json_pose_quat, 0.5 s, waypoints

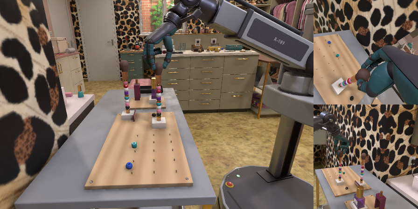R 668 -2 225, -1 0 -100, 98 18 -1, 27, tips 15 27 121, 23 69 123, 6 69 123, -8 31 76, -18 31 67. Base. Camera 808 599 316, -20 -91 -35, -98 22 -2
{"arm": {"position": [0.668, -0.002, 0.225], "rotation": [0.004, -0.642, -0.767, 0.004], "gripper": 0.027, "thumb": [0.015, 0.027, 0.121], "index": [0.023, 0.069, 0.123], "middle": [0.006, 0.069, 0.123], "ring": [-0.008, 0.031, 0.076], "little": [-0.018, 0.031, 0.067]}, "base": [0.000, 0.000, 0.000]}

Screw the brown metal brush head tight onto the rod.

{"arm": {"position": [0.669, -0.002, 0.226], "rotation": [-0.002, -0.952, -0.305, 0.001], "gripper": 0.012, "thumb": [0.017, 0.045, 0.115], "index": [0.022, 0.061, 0.122], "middle": [0.006, 0.058, 0.120], "ring": [-0.008, 0.029, 0.069], "little": [-0.016, 0.030, 0.059]}}
